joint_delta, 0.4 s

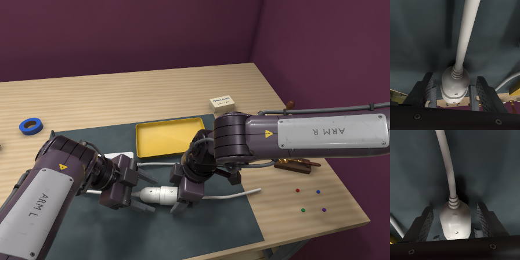R joints 106 -3 -124 66 -41 26 104, 589 107 21, 13 31 -94, -92 39 0, 66. L joints 101 27 -134 55 -32 68 29, 614 167 25, -18 -65 -74, 91 -39 13, 64. Torso joints 607. Camera 306 199 570, 63 -29 -72, -37 -93 5

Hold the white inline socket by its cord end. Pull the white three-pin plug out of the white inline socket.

R500504503507501491505468 L496499500497502501500456
